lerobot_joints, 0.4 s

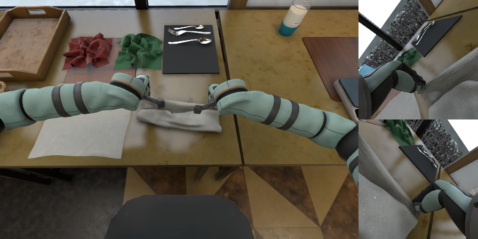R joints 51 42 -56 114 52 -101 103, 496 -110 24, 0 -1 -100, 100 1 0, 0, tips 11 32 105, 16 42 105, 3 41 105. L joints 63 48 -67 116 53 -97 112, 512 111 50, 8 0 -100, -100 -1 -8, 0, tips 11 -34 105, 18 -39 104, 4 -41 106. Torso joints 193. Base. Head 0 52. Camera 163 0 543, 46 0 -89, 0 -100 0
{"right_j1.pos": 51.2, "right_j2.pos": 42.3, "right_j3.pos": -56.3, "right_j4.pos": 114.2, "right_j5.pos": 52.3, "right_j6.pos": -100.9, "right_j7.pos": 103.0, "right_grip.pos": 0, "right_thumb_x.pos": 11.3, "right_thumb_y.pos": 32.1, "right_thumb_z.pos": 105.2, "right_index_x.pos": 16.1, "right_index_y.pos": 42.1, "right_index_z.pos": 105.4, "right_middle_x.pos": 2.6, "right_middle_y.pos": 41.0, "right_middle_z.pos": 105.0, "left_j1.pos": 62.6, "left_j2.pos": 48.0, "left_j3.pos": -67.1, "left_j4.pos": 115.7, "left_j5.pos": 52.6, "left_j6.pos": -96.9, "left_j7.pos": 112.4, "left_grip.pos": 0, "left_thumb_x.pos": 11.0, "left_thumb_y.pos": -33.8, "left_thumb_z.pos": 105.0, "left_index_x.pos": 18.3, "left_index_y.pos": -38.5, "left_index_z.pos": 104.3, "left_middle_x.pos": 4.3, "left_middle_y.pos": -41.2, "left_middle_z.pos": 106.0, "t1.pos": 193.3, "forward.pos": 0.0, "left.pos": 0.0, "turn_left.pos": 0.0, "pan.pos": 0.1, "tilt.pos": 51.5}

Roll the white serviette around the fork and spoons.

{"right_j1.pos": 52.1, "right_j2.pos": 42.9, "right_j3.pos": -55.2, "right_j4.pos": 113.9, "right_j5.pos": 52.4, "right_j6.pos": -100.0, "right_j7.pos": 102.0, "right_grip.pos": 0, "right_thumb_x.pos": 14.2, "right_thumb_y.pos": 49.2, "right_thumb_z.pos": 99.1, "right_index_x.pos": 16.2, "right_index_y.pos": 31.8, "right_index_z.pos": 101.3, "right_middle_x.pos": 3.4, "right_middle_y.pos": 37.6, "right_middle_z.pos": 103.2, "left_j1.pos": 63.0, "left_j2.pos": 48.0, "left_j3.pos": -66.9, "left_j4.pos": 115.3, "left_j5.pos": 54.0, "left_j6.pos": -96.7, "left_j7.pos": 111.8, "left_grip.pos": 1, "left_thumb_x.pos": 14.6, "left_thumb_y.pos": -50.7, "left_thumb_z.pos": 98.6, "left_index_x.pos": 16.2, "left_index_y.pos": -30.7, "left_index_z.pos": 101.1, "left_middle_x.pos": 4.3, "left_middle_y.pos": -34.9, "left_middle_z.pos": 102.7, "t1.pos": 193.4, "forward.pos": 0.3, "left.pos": 0.0, "turn_left.pos": 0.0, "pan.pos": 0.1, "tilt.pos": 51.5}
